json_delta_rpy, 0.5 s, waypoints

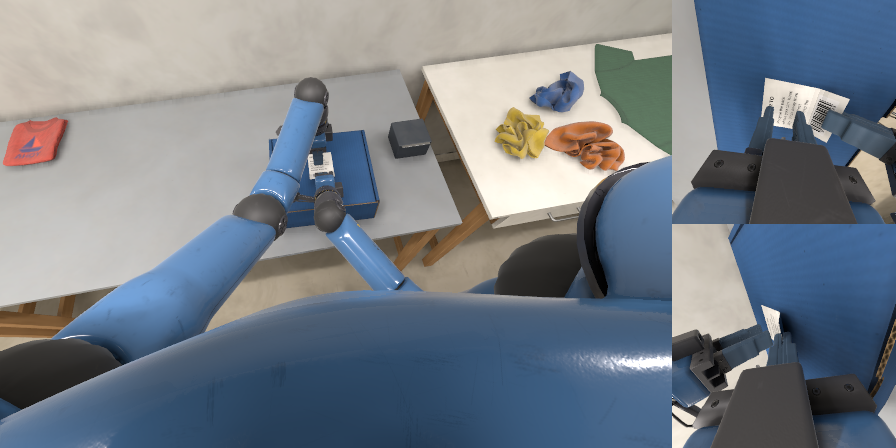R 542 -67 940, 84 -6 -53, -53 4 -85, 0. L 613 -63 951, 0 0 -100, -100 7 0, 30. Base. Camera 88 -12 1629, 39 -8 -92, -20 -98 0

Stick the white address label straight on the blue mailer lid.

{"right": {"position": {"x": 0.2, "y": 0.0, "z": 0.3}, "grip": 0.04}, "left": {"position": {"x": -1.1, "y": -6.9, "z": -5.0}, "rotation": {"roll": -0.3, "pitch": 0.0, "yaw": 0.0}}, "base": {"forward": 0.1, "left": 0.0, "turn_left": 0.0}}
